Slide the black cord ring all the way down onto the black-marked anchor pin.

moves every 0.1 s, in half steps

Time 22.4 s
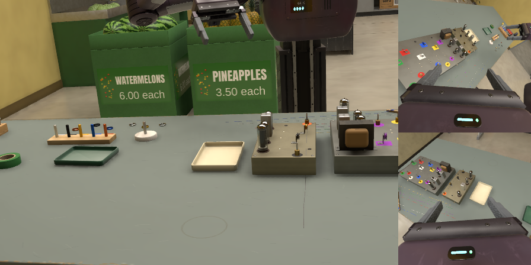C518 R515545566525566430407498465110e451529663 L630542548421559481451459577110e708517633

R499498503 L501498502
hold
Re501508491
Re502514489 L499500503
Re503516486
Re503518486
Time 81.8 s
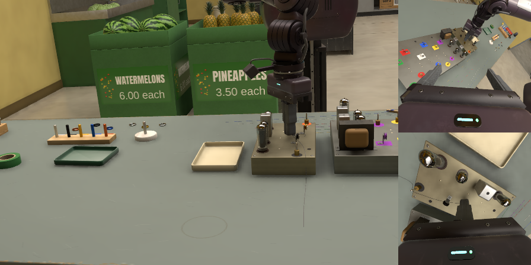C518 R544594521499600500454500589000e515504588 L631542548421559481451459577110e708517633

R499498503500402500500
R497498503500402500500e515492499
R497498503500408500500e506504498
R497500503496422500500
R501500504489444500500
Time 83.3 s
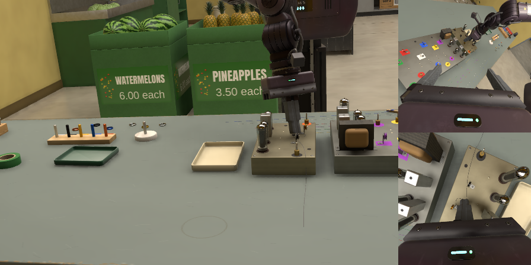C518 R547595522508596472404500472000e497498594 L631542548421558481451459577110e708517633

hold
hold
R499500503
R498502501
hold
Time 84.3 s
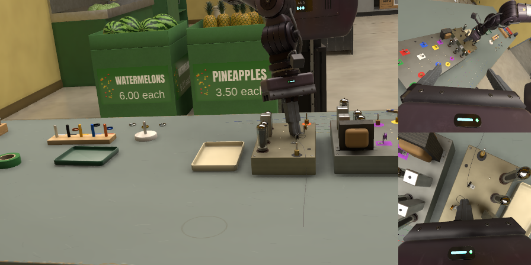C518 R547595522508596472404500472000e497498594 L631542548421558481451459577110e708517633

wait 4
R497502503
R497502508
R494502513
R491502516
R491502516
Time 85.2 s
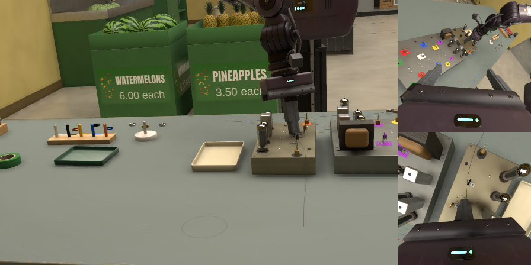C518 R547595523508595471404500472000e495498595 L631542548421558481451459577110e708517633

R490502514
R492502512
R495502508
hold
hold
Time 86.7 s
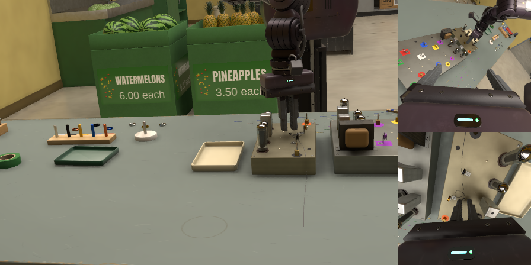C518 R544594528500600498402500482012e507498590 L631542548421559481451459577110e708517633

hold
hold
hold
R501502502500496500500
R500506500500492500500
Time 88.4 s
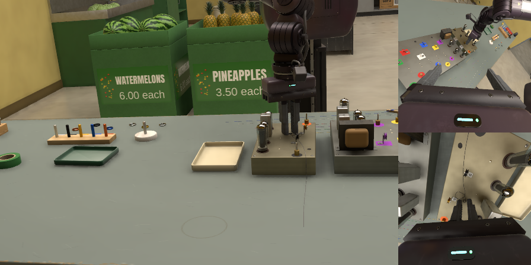C518 R545596528499600500402500478012e510500589 L631542548421558481451459577110e708517633

hold
hold
hold
hold
hold
hold
R499502503500500500488
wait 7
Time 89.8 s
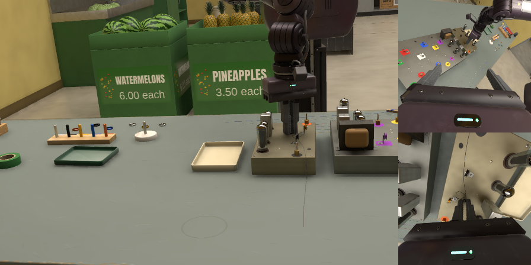C518 R545596528500600500402500478007e510500589 L631542548421558481451459577110e708517633

R497502503500500500509
hold
hold
hold
hold
hold
R497502503500500500509
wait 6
R499498503
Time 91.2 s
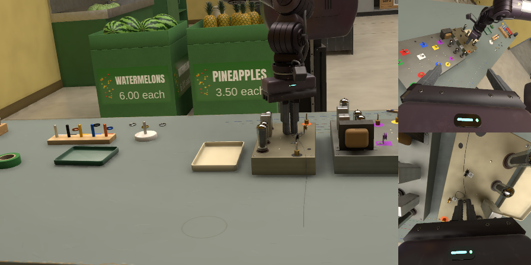C518 R545596528500600500402500478008e510500589 L631542548421558481451459577110e708517633

R497496503498500501500
R497494503495500498500
R499494503490502497500
R499496503489504498500
R497496503487502499500
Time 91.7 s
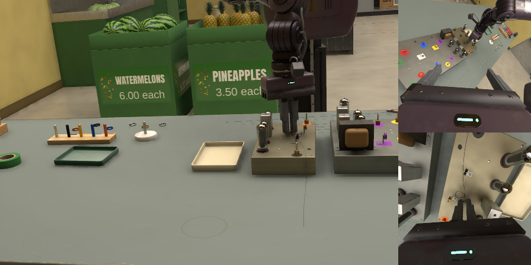C518 R545596528501600493402499480008e505498591 L630542548421559481451459577110e708517633

R498496501486502497500
R498496501486504497500
R499498503486504497500
R499498503486502497500
R498496501486502497500
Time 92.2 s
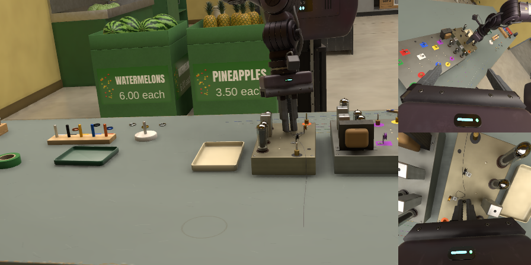C518 R545595528503598480402499482008e497498594 L631542548421558481451459577110e708517633

R498496501486504497500
R499496503486502497500
R499496503486502497500
R499496503486504497500
R499496503487504499500
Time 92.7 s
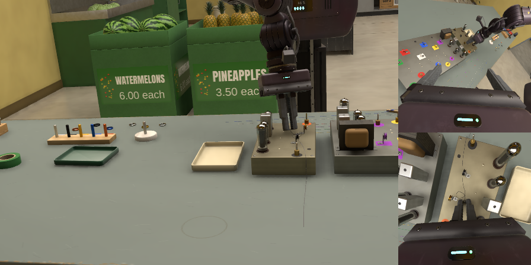C518 R545594528505594467401500485008e491498597 L631542548421558481451459577110e708517633

R498496501487502499500
R498498501486502497500
R497498503
hold
hold
hold
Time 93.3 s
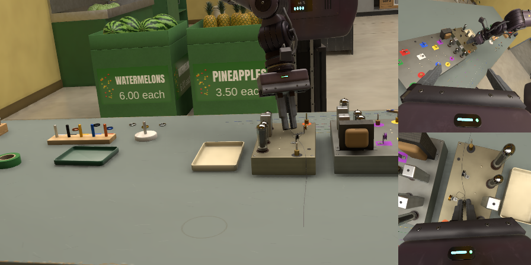C518 R545594528506591460401500487008e488498598 L630542548421559481451459577110e708517633

R499496498
R500492496498502501500
R500490496498504501500
R502488493498504501500
R501486491497504499500
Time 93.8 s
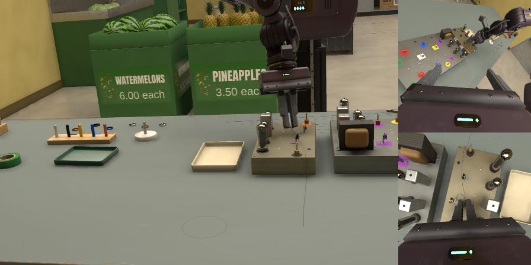C518 R545592526504591459401500489008e489498598 L630542548421559481451459577110e708517633

R500486489497504499500
R500486489497506499500
R502486489
R503488486498504501500
R505490485498506501500
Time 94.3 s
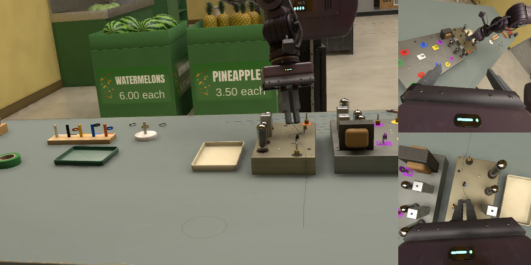C518 R546589522503590457400500493008e491497597 L630542548421559481451459577110e708517633

R505492485498506501500
R504494483497506499500
R506496483497506499500
R504496481497504499500
R504496481498504501500
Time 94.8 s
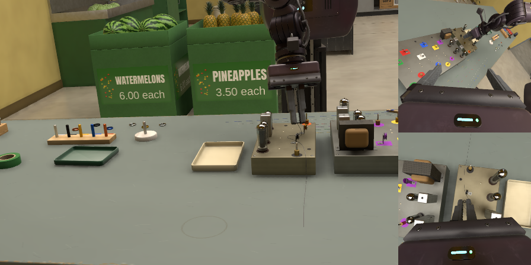C518 R548588517501589455400500498008e496497595 L631542548421559481451459577110e708517633

R504498481498506501500
R502498482496506500500
R499498481496506500500
R496498482
R496498482498504501500e521500492
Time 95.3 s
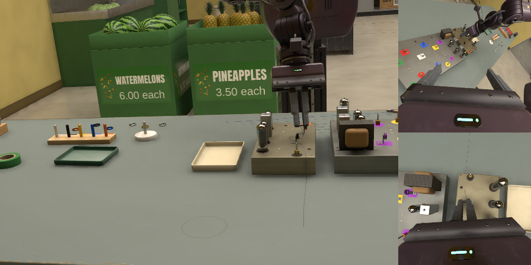C518 R549587511498588453400500503008e500499592 L631542548421559481451459577110e708517633

R493498481498506501500
R491498482497506499500
R489500483497504499500
R488500481498504501500
R489500483498506501500
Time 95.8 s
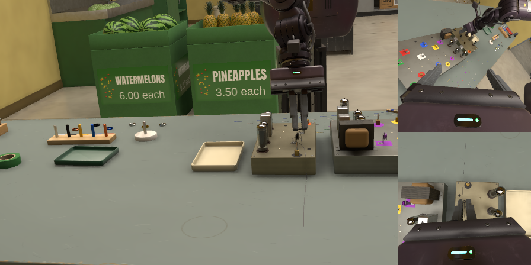C518 R547588505496588452400500508008e503499591 L630542548421559481451459577110e708517633

R491500482498506501500
R491500482497504499500
R492498484497504499500
R491498486498504501500
R492500490498504501500
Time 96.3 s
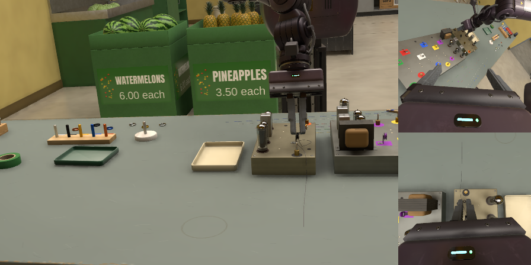C518 R545588500494587451401500512008e506501590 L631542548421559481451459577110e708517633

R493500492
R495498493
R497498497500502500500
hold
hold
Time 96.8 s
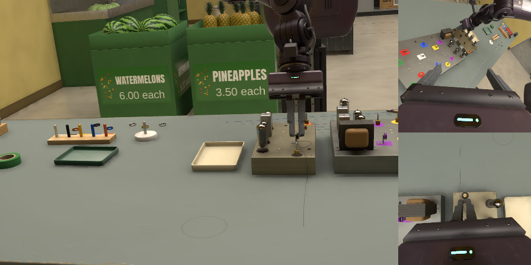C518 R544588498492587451401500514008e507502589 L631542548421559481451459577110e708517633

hold
R495500493
R494504483
R494506483
R495506487497500499500
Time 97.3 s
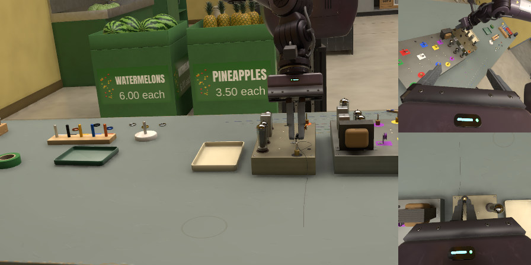C518 R543589495492587451401500514008e509503589 L631542548421559481451459577110e708517633

R495502493
hold
hold
hold
R499502503
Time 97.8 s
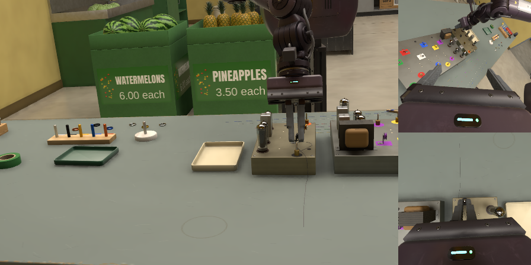C518 R543589494493586450401500515008e509504588 L631542548421559481451459577110e708517633

R498504501502500499500
hold
R499502503
R499502503
R496502501
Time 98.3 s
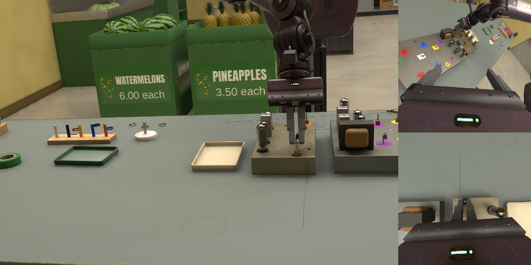C518 R543591494493587451401500515008e510505588 L631542548421559481451459577110e708517633

R496502501
R499504503
R499506503
R499506503
R497506503
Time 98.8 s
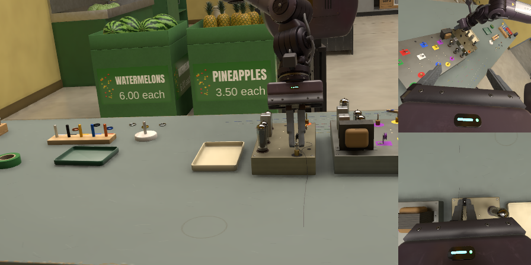C518 R543592494493587451401500515008e510506588 L631542548421559481451459577110e708517633

R497506503
R497506503
R499504503
R499502503
hold
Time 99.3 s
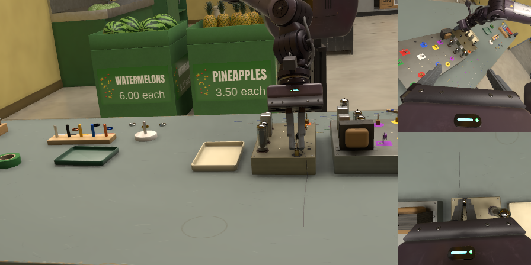C518 R543594494493587451401500515008e510507588 L631542548421559481451459577110e708517633

hold
hold
R499500503500500500516
hold
hold
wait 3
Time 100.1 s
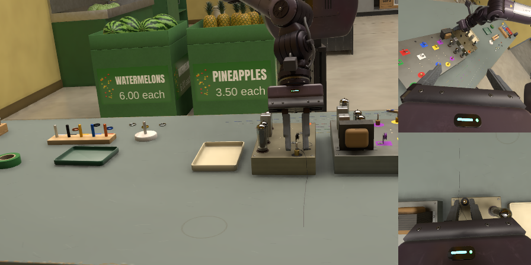C518 R543594494493587451401500515024e510507588 L631542548421559481451459577110e708517633

R497498503
hold
hold
hold
hold
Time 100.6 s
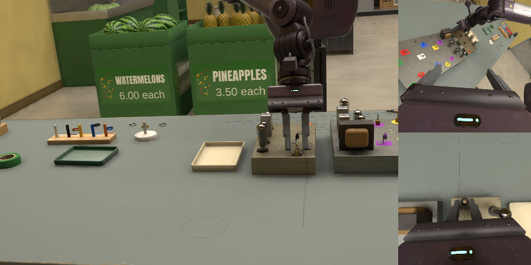C518 R543594494493587451401500515024e510507588 L631542548421559481451459577110e708517633

hold
hold
hold
R499480503
R499462503
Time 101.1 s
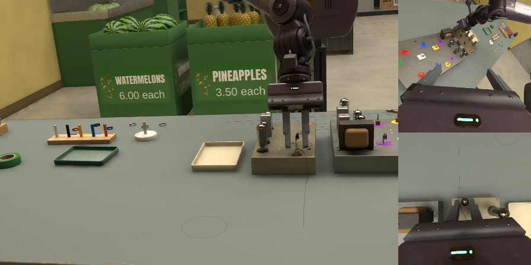C518 R543591494493587451401500515024e510506588 L631542548421559481451459577110e708517633

R497452510498498501500
R499450520494496500500
R499448537489494500500
R500448551485492501500e449458528
R500452556484492502500
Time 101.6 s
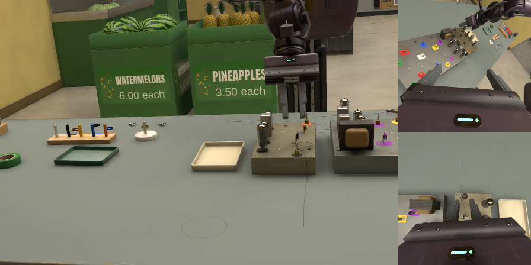C518 R543578502495582442400500509024e500496593 L630542548421558481451459577110e708517633

R500458551485492501500
R501468538489492500500
R501478525492494501500
R499488513
R498496505
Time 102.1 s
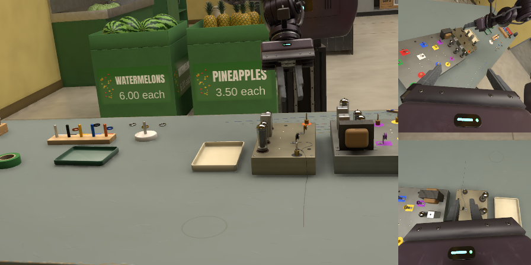C518 R544571510497577436400500504024e491491599 L631542548421558481451459577110e708517633

hold
hold
hold
hold
hold
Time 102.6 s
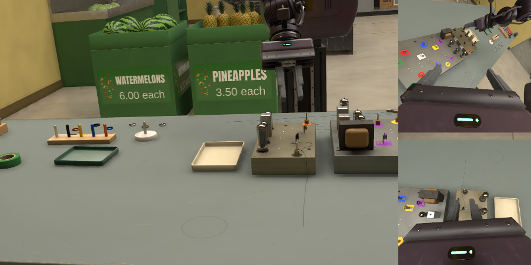C518 R544571510497577436400500504024e491491599 L631542548421559481451459577110e708517633

hold
hold
hold
hold
hold
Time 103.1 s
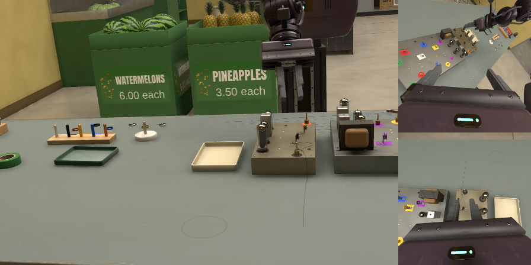C518 R544571510497577436400500504024e491491599 L631542548421559481451459577110e708517633

done
